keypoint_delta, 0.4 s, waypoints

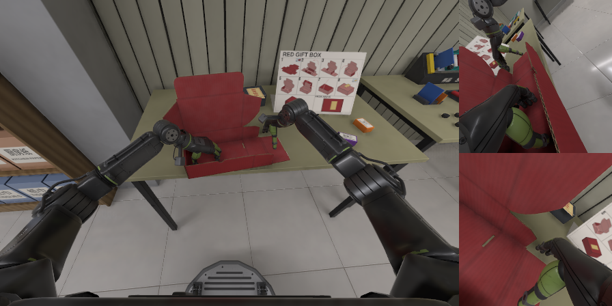R 182 521 544, 2 100 -8, -21 9 97, 96, tips 15 -12 123, 21 105 124, 4 106 125, -12 107 122, -28 103 103. L -94 535 423, -3 99 11, -95 1 -32, 70, tips 15 -4 124, 21 -89 125, 4 -89 125, -12 -89 122, -28 -91 108. Base. Head 0 49. Camera 1332, 0 75 66, 100 0 0

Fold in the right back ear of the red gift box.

R502515485499501500502500501t501500499i500501500m500500500r500500500l500502499 L499503499496500499506500499t500499500i501498500m500500501r500500500l500500500 B500500500 E501500
